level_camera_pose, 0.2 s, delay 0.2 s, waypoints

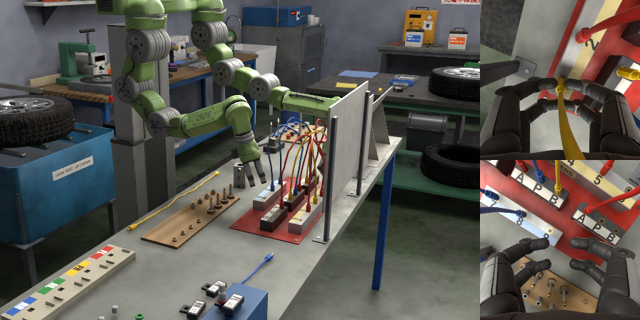R 59 617 1514, 26 96 4, 12 0 -99, 27, tips 19 -22 130, 18 21 131, -18 22 130, -18 -22 131. L 344 675 1696, -1 99 -11, -100 0 8, 9, tips 18 13 131, 18 -12 130, -18 -4 130, -18 6 130. Base. Camera 720, 0 34 94, 100 -1 0
R515654628526596504512500401027t500500500i500500500m500500500r500500500 L586669674499599489400500508009t500500500i500500500m500500500r500500500 B500500500

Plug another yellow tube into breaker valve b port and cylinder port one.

R515654629526596503512500401027r500499500 L586669674499599489400500508000t501480485i498529476m500528475r500473476
